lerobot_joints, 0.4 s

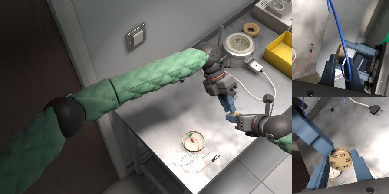R joints 45 74 -75 111 -113 23 -149, 710 -399 186, 55 45 -70, 28 -89 -36, 39. L joints 63 -9 -78 51 103 -81 11, 733 -378 208, -54 -44 -72, -45 -57 68, 16. Torso joints 927. Camera 158 -187 1190, 52 9 -85, 8 -100 -6
{"right_j1.pos": 45.5, "right_j2.pos": 74.0, "right_j3.pos": -74.8, "right_j4.pos": 111.0, "right_j5.pos": -113.3, "right_j6.pos": 22.7, "right_j7.pos": -148.9, "right_grip.pos": 36, "left_j1.pos": 63.2, "left_j2.pos": -8.7, "left_j3.pos": -77.6, "left_j4.pos": 51.4, "left_j5.pos": 103.0, "left_j6.pos": -81.1, "left_j7.pos": 10.8, "left_grip.pos": 15, "t1.pos": 926.8}

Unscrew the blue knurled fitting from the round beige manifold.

{"right_j1.pos": 45.5, "right_j2.pos": 74.0, "right_j3.pos": -74.8, "right_j4.pos": 111.0, "right_j5.pos": -113.2, "right_j6.pos": 22.7, "right_j7.pos": -148.9, "right_grip.pos": 27, "left_j1.pos": 62.3, "left_j2.pos": -9.1, "left_j3.pos": -75.6, "left_j4.pos": 51.2, "left_j5.pos": 100.9, "left_j6.pos": -82.4, "left_j7.pos": -40.4, "left_grip.pos": 15, "t1.pos": 926.1}
